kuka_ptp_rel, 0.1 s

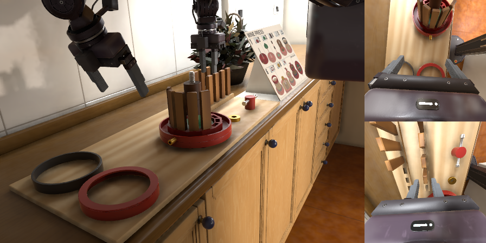R joints 117 42 -125 90 -74 20 46, 532 -270 161, 0 0 -100, -100 1 0, 32. L joints 129 59 -129 107 -57 35 -126, 477 206 217, 0 -46 -89, -100 -1 0, 110. Torso joints 818. Base. Camera 12 644 360, 55 -76 -35, -83 -56 -7

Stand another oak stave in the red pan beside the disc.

R: PTP_REL {A1 -0.50, A2 -0.27, A3 -1.15, A4 0.08, A5 1.63, A6 -0.31, A7 0.47}
